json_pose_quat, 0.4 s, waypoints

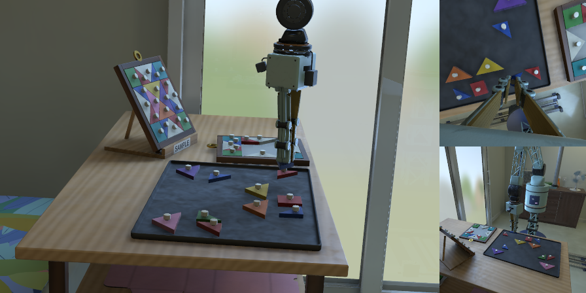R 769 -54 848, 0 1 -100, -41 -91 -1, 13. Camera 863 1669 1293, 4 -97 -25, -100 -5 4
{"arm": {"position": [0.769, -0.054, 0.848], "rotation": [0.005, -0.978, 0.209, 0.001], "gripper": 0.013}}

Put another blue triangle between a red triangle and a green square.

{"arm": {"position": [0.777, -0.201, 0.848], "rotation": [0.000, -0.935, 0.354, 0.000], "gripper": 0.009}}
